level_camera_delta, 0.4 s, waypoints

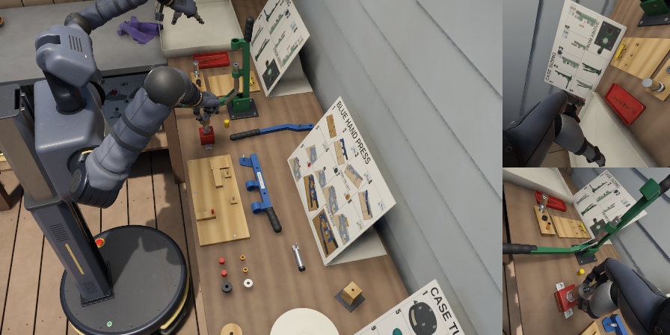R -149 1059 1155, 0 100 0, 62 0 79, 13, tips 15 27 124, 16 66 125, 7 45 63, -10 43 56, -22 41 51. L -242 978 1622, -2 89 45, -100 0 -5, 70, tips 15 12 123, 16 -102 125, 6 -43 75, -10 -40 66, -22 -39 59. Base. Camera 1172, 1 75 66, 100 -1 0

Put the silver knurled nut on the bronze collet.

R500500502500593500487t503517495i502485495m500500500r501500499l501500500 L500501500500500500501t501501500i500497499m500500500r500499499l501500499 B500500500
